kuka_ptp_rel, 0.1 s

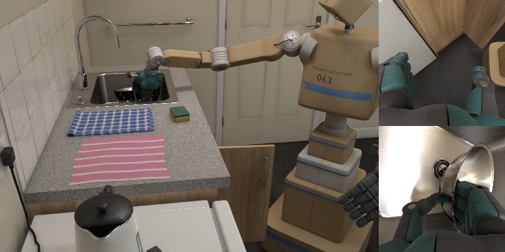R joints 39 66 46 -152 91 -87, 478 -840 859, -6 -44 -90, -55 -73 40, 5, tips 0 -12 179, 43 19 184, 14 18 184, -14 18 184, -43 19 184. L joints 36 37 76 75 -89 14, 644 267 813, 25 -63 -73, -97 -16 -19, 156, tips 0 97 180, 43 -93 183, 14 -93 183, -14 -93 183, -43 -93 183. Torso joints 394. Camera 1754 442 1550, -71 -55 -43, -61 79 -1

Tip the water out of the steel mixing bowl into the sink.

R: PTP_REL {A1 0.61, A2 0.55, A3 0.22, A4 0.06, A5 0.87, A6 -0.34}
R: GRIP(0.0)
R: SET_thumb({thumb_x 0.0, thumb_y -1.5, thumb_z 0.6})
R: SET_index({index_x 0.0, index_y -1.2, index_z -0.7})
R: SET_little({little_x 0.0, little_y -1.2, little_z -0.7})
